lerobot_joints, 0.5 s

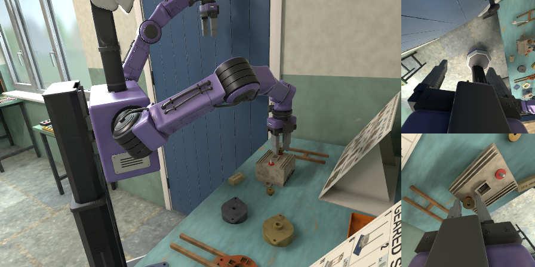R joints 121 23 45 80 -31 -81 149, 579 -164 94, 0 0 -100, -100 -4 0, 36. L joints 153 6 1 35 66 -162 68, 509 299 503, 0 0 -100, 0 -100 0, 94. Torso joints 671. Base. Camera 25 -925 543, 29 88 -37, 94 -34 -8
{"right_j1.pos": 121.4, "right_j2.pos": 23.1, "right_j3.pos": 44.9, "right_j4.pos": 80.4, "right_j5.pos": -30.6, "right_j6.pos": -80.7, "right_j7.pos": 149.1, "right_grip.pos": 38, "left_j1.pos": 153.1, "left_j2.pos": 5.6, "left_j3.pos": 1.1, "left_j4.pos": 35.3, "left_j5.pos": 66.3, "left_j6.pos": -162.1, "left_j7.pos": 67.9, "left_grip.pos": 100, "t1.pos": 671.0, "forward.pos": 0.0, "left.pos": 0.0, "turn_left.pos": 0.0}

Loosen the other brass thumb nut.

{"right_j1.pos": 121.7, "right_j2.pos": 23.3, "right_j3.pos": 44.7, "right_j4.pos": 81.1, "right_j5.pos": -31.3, "right_j6.pos": -79.9, "right_j7.pos": 149.3, "right_grip.pos": 0, "left_j1.pos": 153.1, "left_j2.pos": 5.6, "left_j3.pos": 1.1, "left_j4.pos": 35.3, "left_j5.pos": 66.3, "left_j6.pos": -162.1, "left_j7.pos": 68.0, "left_grip.pos": 100, "t1.pos": 671.0, "forward.pos": 0.0, "left.pos": 0.0, "turn_left.pos": 0.0}
